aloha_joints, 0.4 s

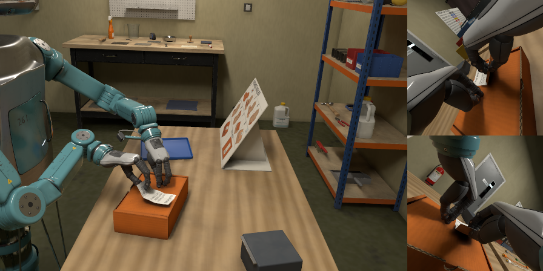R joints 34 8 -71 107 -45 -104 77, 468 -51 105, 53 -21 -82, 76 -31 57, 0, tips 13 43 124, 25 50 123, 9 54 125. L joints 54 28 -64 98 50 -48 4, 508 7 84, 12 -18 -98, -56 80 -21, 0, tips 13 -44 120, 23 -49 125, 3 -50 125. Torso joints 317. Base. Camera 637 -997 657, 0 93 -38, 100 2 4
[0.939, 0.490, -1.111, 1.706, 0.876, -0.829, 0.077, 0.00, 0.013, -0.044, 0.120, 0.023, -0.049, 0.125, 0.003, -0.050, 0.125, 0.590, 0.143, -1.244, 1.863, -0.794, -1.814, 1.348, 0.00, 0.013, 0.043, 0.124, 0.025, 0.050, 0.123, 0.009, 0.054, 0.125, 0.317, 0.000, 0.000, 0.000]

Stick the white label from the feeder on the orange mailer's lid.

[0.937, 0.490, -1.114, 1.696, 0.879, -0.828, 0.072, 0.00, 0.012, -0.042, 0.121, 0.023, -0.049, 0.126, 0.003, -0.051, 0.126, 0.603, 0.149, -1.227, 1.875, -0.779, -1.811, 1.330, 0.00, 0.018, 0.068, 0.112, 0.020, 0.038, 0.117, 0.005, 0.040, 0.117, 0.317, 0.000, 0.000, 0.000]
